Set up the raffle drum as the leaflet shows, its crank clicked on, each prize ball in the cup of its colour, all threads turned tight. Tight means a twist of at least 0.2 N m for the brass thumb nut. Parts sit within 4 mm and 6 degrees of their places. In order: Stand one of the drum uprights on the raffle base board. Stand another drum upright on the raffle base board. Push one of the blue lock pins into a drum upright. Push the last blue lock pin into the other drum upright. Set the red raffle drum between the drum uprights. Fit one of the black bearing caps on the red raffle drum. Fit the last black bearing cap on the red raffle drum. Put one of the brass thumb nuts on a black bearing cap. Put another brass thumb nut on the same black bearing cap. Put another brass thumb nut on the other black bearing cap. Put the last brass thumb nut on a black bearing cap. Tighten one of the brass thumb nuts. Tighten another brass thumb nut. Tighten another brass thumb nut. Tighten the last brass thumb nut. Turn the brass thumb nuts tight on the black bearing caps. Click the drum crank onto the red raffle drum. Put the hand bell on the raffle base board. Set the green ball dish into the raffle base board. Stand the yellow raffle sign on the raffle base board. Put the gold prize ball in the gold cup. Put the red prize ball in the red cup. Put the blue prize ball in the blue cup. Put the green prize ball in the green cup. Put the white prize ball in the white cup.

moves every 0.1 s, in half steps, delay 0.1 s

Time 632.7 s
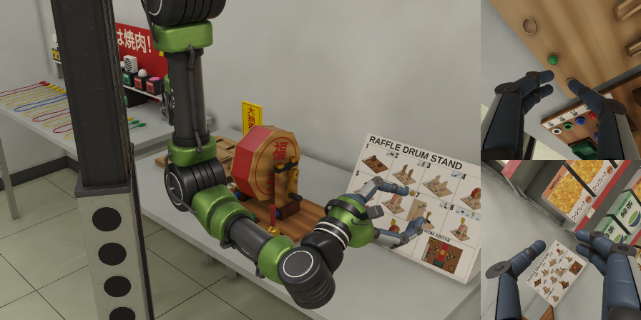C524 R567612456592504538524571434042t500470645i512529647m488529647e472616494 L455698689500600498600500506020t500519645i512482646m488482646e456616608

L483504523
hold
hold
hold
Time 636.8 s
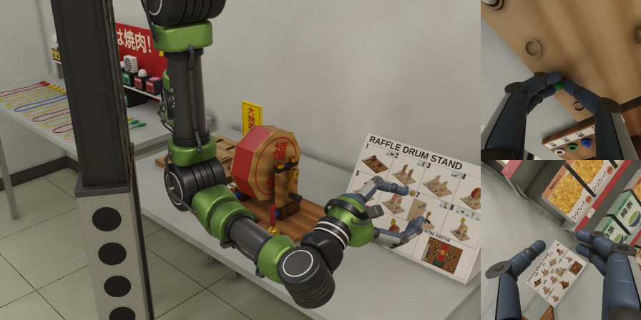C524 R567612457592504538524571434042t500470645i512529647m488529647e472616494 L452707694500600500600500506006t500512644i512492646m488486646e454615617

L506468476500506498500
L513468449498512498500t500498500m500504499
L523474418498518498500
L529480394498522498500t500497499m500505499
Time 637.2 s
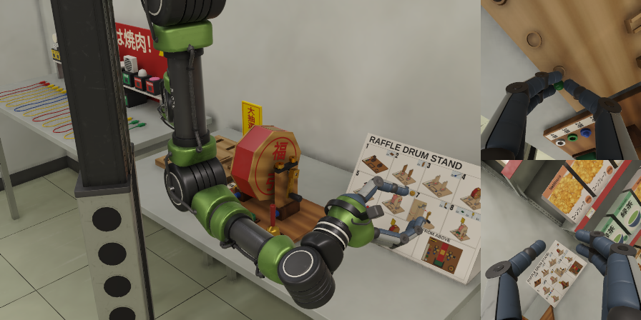C524 R567612456592504538524571434042t500470645i512529647m488529647e472616494 L453702690500600499600500504006t500512645i512493646m488486646e455616612

L534484376498524498500
L536488369500524500500t500496499i500501500m500506498
L537492367500524500500t500495498
L538498371500524502500t500496499
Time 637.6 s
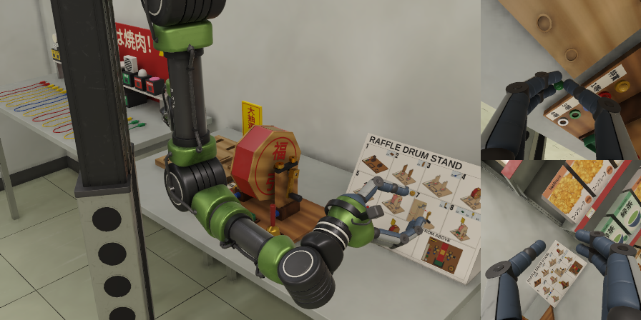C524 R568612456592504538524571434042t500470645i512529647m488529647e472616494 L459699671501600499600499491005t500512645i512493646m488486647e459616595

L538506379500524502500t500497499m500505498
L535520397500522502500i500500499
L529534422502518500500
L521544451i500499500
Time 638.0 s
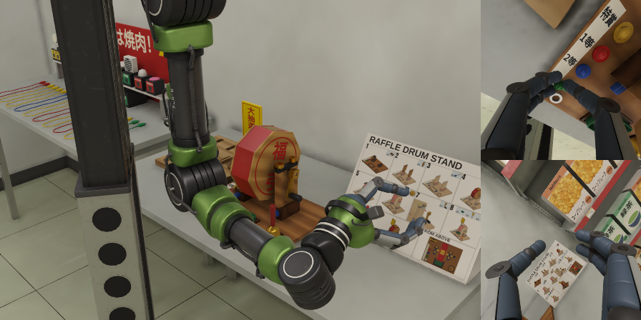C524 R568613456592504538524571434042t500470645i512529647m488529647e472616494 L466700651499600499597500477005t500512645i512493646m488486647e461613577

L510546475500506498500
L503536492
L500522500500502500500
hold
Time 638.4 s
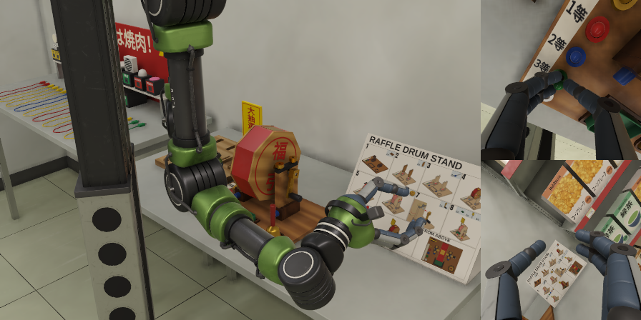C524 R568613456592504538524571434042t500470645i512529647m488529647e472616494 L468707645500600500596500472005t500512645i512493646m488486647e461612574

hold
hold
Lt500496498i500501500m500505498
Lm500504499
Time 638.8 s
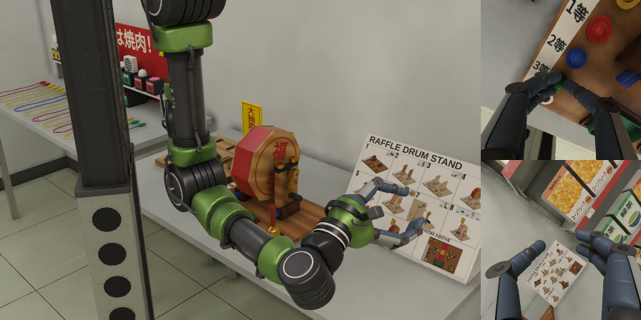C524 R567613456592504538524571434042t500470645i512529647m488529647e472616494 L468708645499600500596501472005t500512645i512493646m488487646e460612574

Lt500499500i500501500m500501500
Lt500501500i500499500m500499500
Lt500502500i500497500m500498500
L500498500t500503500i500495500m500496500
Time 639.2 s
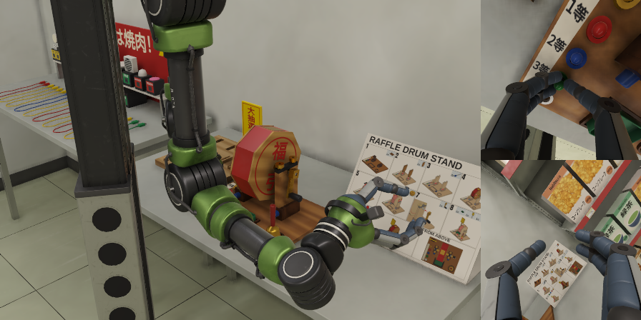C524 R567613456592504538524571434042t500470645i512529647m488529647e472616494 L468708645499600500596501472006t500513645i512493646m488487646e460612574

L498476500t500504500i500494501m500495501
L496454504500496500500t500505500i500490501m500493501
L488446525500474502500m500497500
L477452552502450504500m500499500
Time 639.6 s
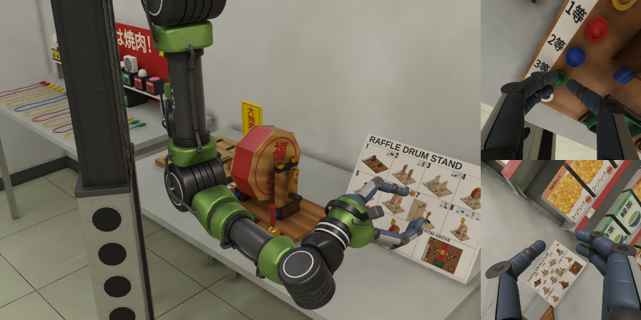C524 R568613456592504538524571434042t500470645i512529647m488529647e472616494 L468705645499600500596501472016t500517645i512487646m488482646e461612573

L469464576502430504500i500498500m500501500
L462474595502422504500
L457482607502418502500
L451486615500416502500
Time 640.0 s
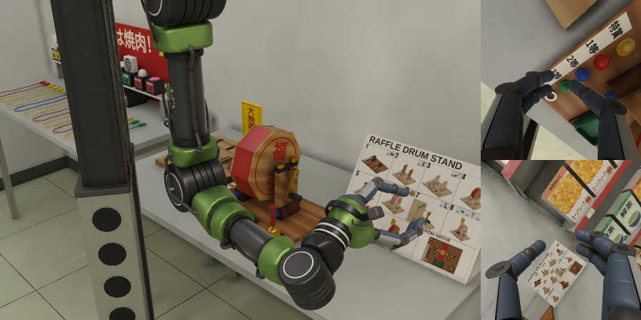C524 R568613456592504538524571434042t500470645i512529647m488529647e472616494 L464698655497600500600503505021t500519645i512482646m488481646e462612575

L448490622500418502500
L444492624500418502500
L440494624500420500500
L436496622502422500500
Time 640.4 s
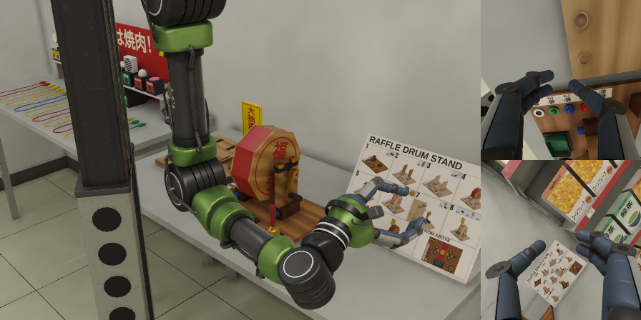C524 R568613456592504538524571434042t500470645i512529647m488529647e472616494 L456696675496600498586504550021t500519645i512482646m488481646e461615587

L434498621502422500500
L434500619502424500500
L433504613502428500500
L435506603504434500500
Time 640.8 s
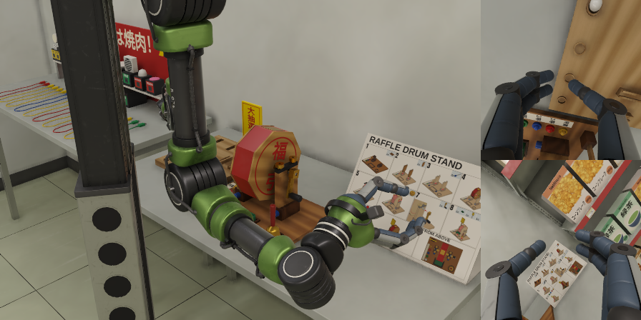C524 R567612456592504538524571434042t500470645i512529647m488529647e472616494 L445696695498600497556504583021t500519645i512482646m488481646e457616602

L442508588506442500500
L451508573506450500500
L462506557506462500500
L471504542504472500500
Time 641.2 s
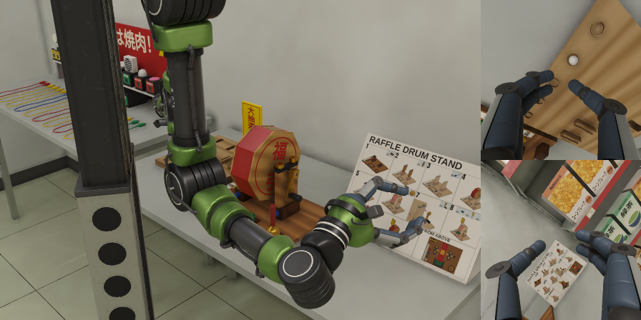C524 R567612457592504538524571434042t500470645i512529647m488529647e472616494 L435697710500600498524502597021t500519645i512482646m488481646e454615615

L482502525
L491502511502492500500
L496500502
hold
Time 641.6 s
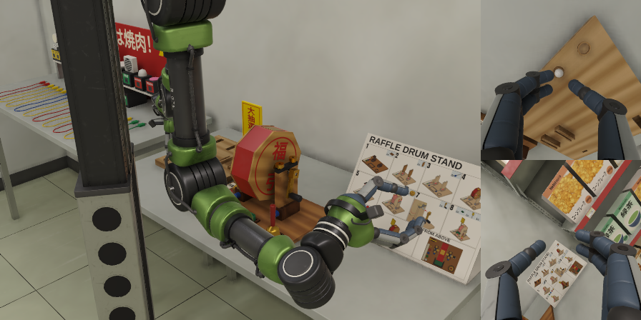C524 R567612457592504538524571434042t500470645i512529647m488529647e472616494 L431698716500600500512500599021t500519645i512482646m488481646e452614620

hold
L500514498
L500528496
L500540496
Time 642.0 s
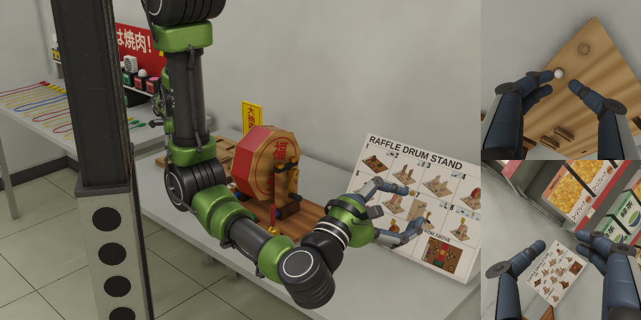C524 R567612456592504538524571434042t500470645i512529647m488529647e472616494 L431699716500600500511500599021t500519645i512482646m488481646e452614620

L500544498
L500538498
L500530500
L498518498
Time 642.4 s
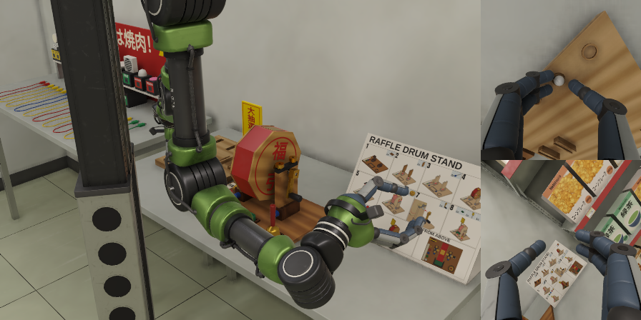C524 R567612457592504538524571434042t500470645i512529647m488529647e472616494 L431706716500600500511500599021t500519645i512482646m488481646e451614623

hold
hold
hold
hold
Lt500497500i500503500m500503500
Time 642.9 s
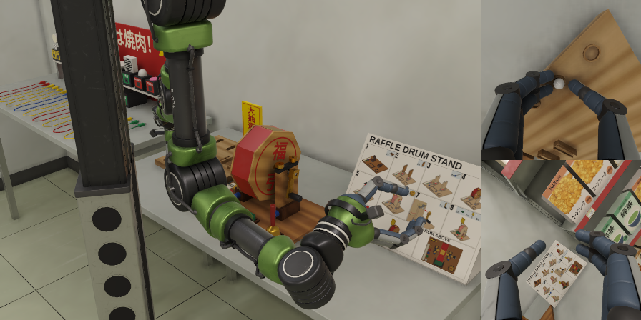C524 R567613456592504538524571434042t500470645i512529647m488529647e472616494 L431708716500600500511500599020t500519645i512482646m488482646e451614624

Lt500496500i500504500m500504500
Li500504500m500504500
Lt500496500i500504500m500504500
Lt500496500i500504500m500504500
Lt500496500i500504500m500499500
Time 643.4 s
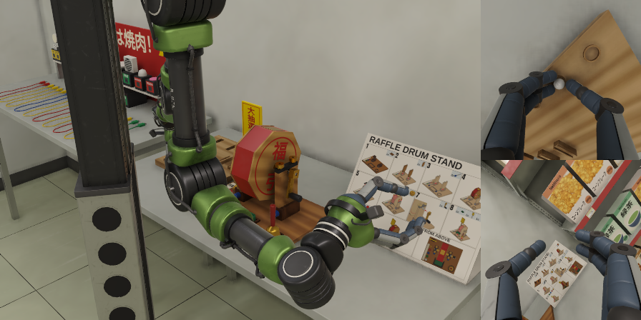C524 R567612456592504538524571434042t500470645i512529647m488529647e472616494 L431708715500600500511500599012t500515645i512486646m488485646e451614624

L500502500t500496500i500504500
Lt500501500i500505500
Li500505500
Li500505500
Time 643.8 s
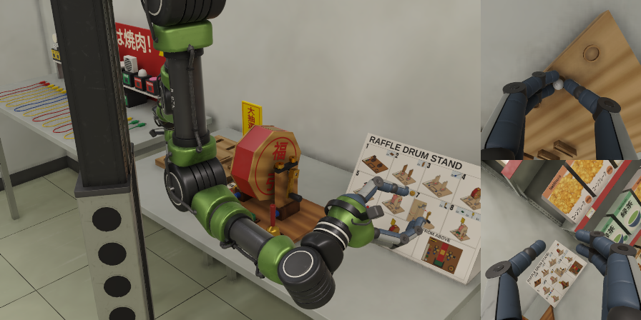C524 R567612456592504538524571434042t500470645i512529647m488529647e472616494 L431708716500600500511500599009t500513645i512490647m488484646e451614624

Li500506500
Lt500498499i500502499m500502499
Lt500494498i500503498m500504499
Li500503498
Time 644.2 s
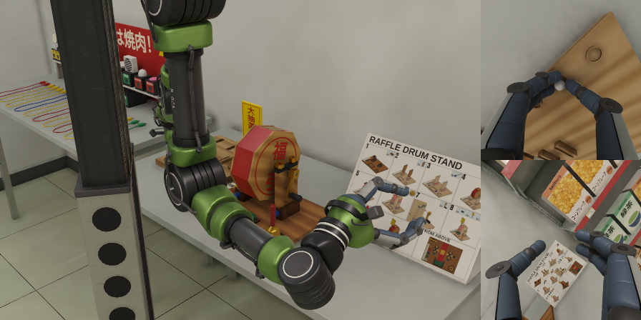C524 R567613456592504538524571434042t500470645i512529647m488529647e472616494 L431708715500600500511500599008t500514645i512493647m488485646e451614624

Lt500494498i500504498m500503499
Lt500496499m500504499
hold
hold
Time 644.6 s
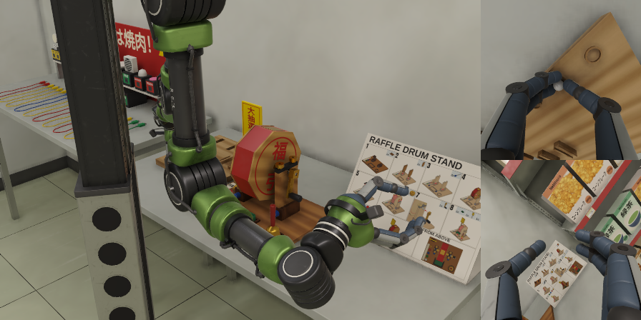C524 R567612456592504538524571434042t500470645i512529647m488529647e472616494 L431708716500600500511500599005t500512644i512493646m488486646e451614624

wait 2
L500500498
hold
L500498498
L500496498
L500492498t500497499
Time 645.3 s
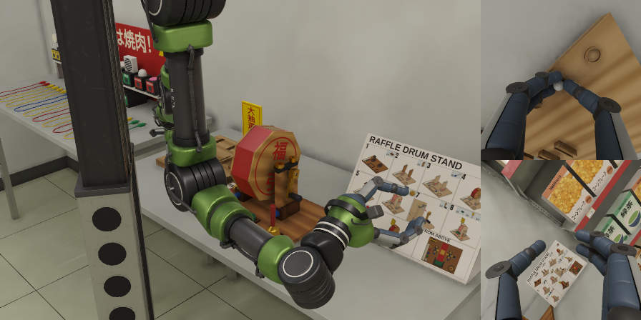C524 R567612456592504538524571434042t500470645i512529647m488529647e472616494 L431707716500600500511500599005t500512644i512493646m488486646e451614624

L500484500t500498500i500501500
L500476498500502500500
L505470488498512500500
L514468471496524502500t500497499i500501500
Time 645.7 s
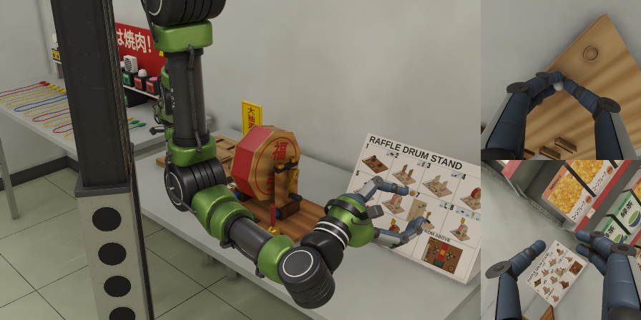C524 R567612457592504538524571434042t500470645i512529647m488529647e472616494 L431705715500600500512500599005t500512645i512494646m488486646e451614623

L527472446494544504500
L537476423492560505500
L544482403494574504500
L545484393494580502500t500496498i500502499m500505498
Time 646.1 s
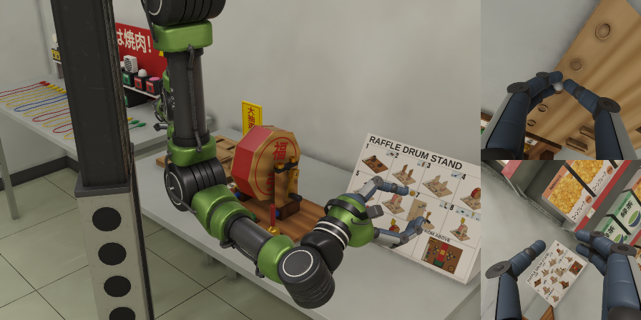C524 R567612457592504538524571434042t500470645i512529647m488529647e472616494 L436700706497600497536504593005t500512645i512494646m488486646e453615615

L546486383496584500500t500495498m500506498
L546486379496584498500i500503499
L544488373498584498500i500502499
L542490373498586498500
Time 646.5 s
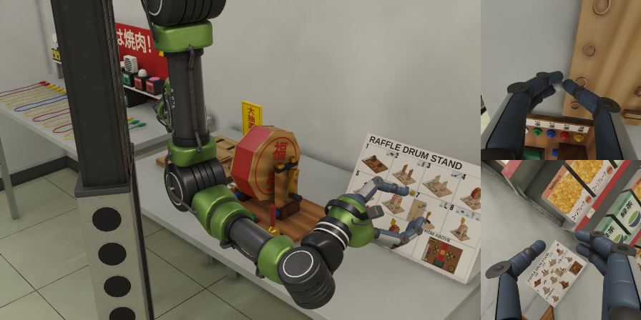C524 R567612456592504538524571434042t500470645i512529647m488529647e472616494 L444698687494600497575506566004t500511645i512495646m488486646e458616601

L542494373498586498500i500501500
L540498375496586498500
L538502379496584496500
L535504385496584496500
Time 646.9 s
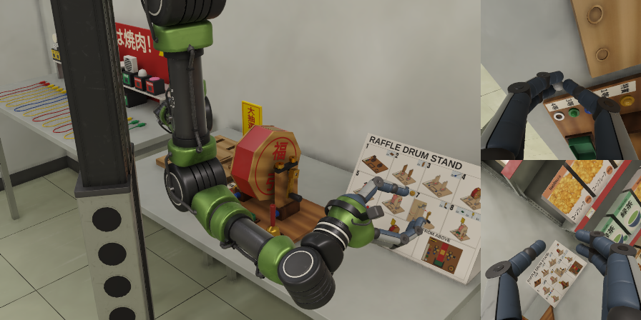C524 R568613456592504538524571434042t500470645i512529647m488529647e472616494 L451697666494600499597506523004t500511645i512495646m488486646e463615586

L533508394498584494500
L531512400498584494500
L528516410498580494500
L525520420497574492500t500497499i500499500m500505498
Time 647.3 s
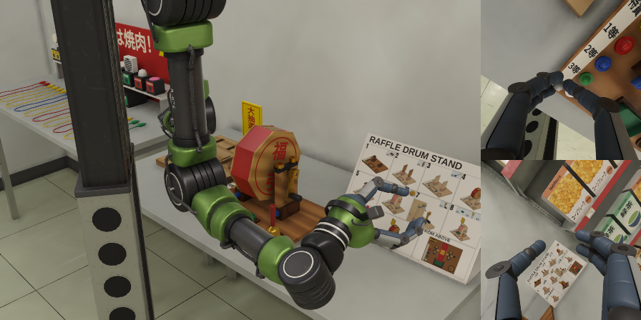C524 R568613456592504538524571434042t500470645i512529647m488529647e472616494 L457699648496600501597504475004t500511645i512495646m488486646e465612576

L520528439497562492500
L515538455498548494500
L508542473498528496500
L503540488498514498500
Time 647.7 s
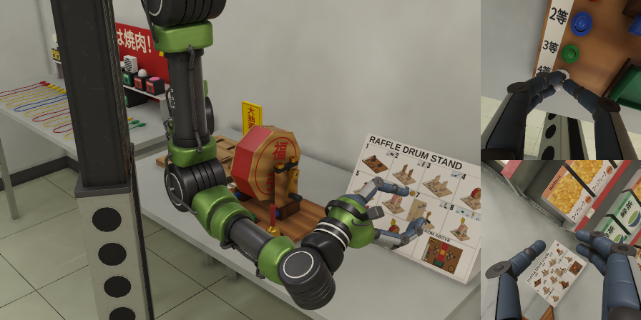C524 R568613456592504538524571434042t500470645i512529647m488529647e472616494 L461703638500600500583500444004t500511645i512494646m488486646e465611572

L500528498
hold
hold
hold
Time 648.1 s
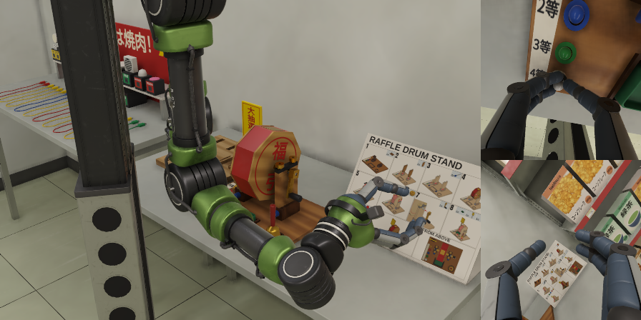C524 R568613456592504538524571434042t500470645i512529647m488529647e472616494 L461708637500600500580500440004t500512645i512494646m488486646e464612574

L498502502
L500502506
hold
L501504508t500496499
